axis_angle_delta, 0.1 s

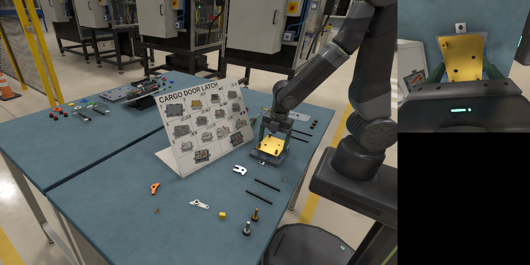R 351 85 47, 0 0 -100, -100 -1 0, 92. Base. Camera 141 887 553, 51 -69 -52, -80 -60 2

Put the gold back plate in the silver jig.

position: 0.1 0.5 -0.1; gripper: 8.2
base: 0.0 0.0 0.0
